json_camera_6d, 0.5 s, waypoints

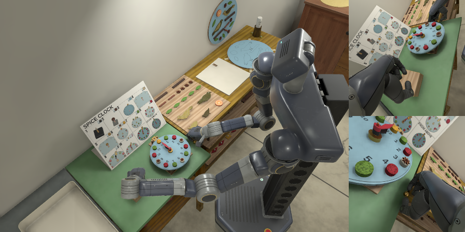R 115 152 1543, 6 63 78, -78 -46 43, 11, tips 17 29 107, 17 66 108, 7 44 75, -10 40 66, -22 39 59. L -141 307 1234, 7 63 77, 6 77 -63, 9, tips 17 -30 106, 18 -64 108, 7 -44 74, -10 -40 66, -21 -39 60. Base. Camera 1296, -7 -63 -77
{"right": {"position": [0.115, 0.152, 1.543], "rotation": [-0.627, 0.631, -0.457, -0.776, -0.459, 0.432], "gripper": 0.011, "thumb": [0.017, 0.029, 0.107], "index": [0.017, 0.066, 0.108], "middle": [0.007, 0.044, 0.075], "ring": [-0.010, 0.040, 0.066], "little": [-0.022, 0.039, 0.059]}, "left": {"position": [-0.141, 0.307, 1.234], "rotation": [0.996, -0.085, -0.015, 0.057, 0.772, -0.634], "gripper": 0.009, "thumb": [0.017, -0.030, 0.106], "index": [0.018, -0.064, 0.108], "middle": [0.007, -0.044, 0.074], "ring": [-0.010, -0.040, 0.066], "little": [-0.021, -0.039, 0.060]}, "base": [0.000, 0.000, 0.000]}

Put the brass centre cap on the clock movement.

{"right": {"position": [0.115, 0.152, 1.543], "rotation": [-0.627, 0.631, -0.457, -0.776, -0.459, 0.432], "gripper": 0.002, "thumb": [0.018, 0.034, 0.107], "index": [0.019, 0.057, 0.108], "middle": [0.007, 0.044, 0.074], "ring": [-0.010, 0.040, 0.066], "little": [-0.021, 0.039, 0.059]}, "left": {"position": [-0.141, 0.307, 1.234], "rotation": [0.996, -0.085, -0.015, 0.057, 0.771, -0.635], "gripper": 0.009, "thumb": [0.017, -0.030, 0.106], "index": [0.018, -0.064, 0.108], "middle": [0.007, -0.044, 0.073], "ring": [-0.010, -0.040, 0.066], "little": [-0.021, -0.039, 0.060]}, "base": [0.000, 0.000, 0.000]}
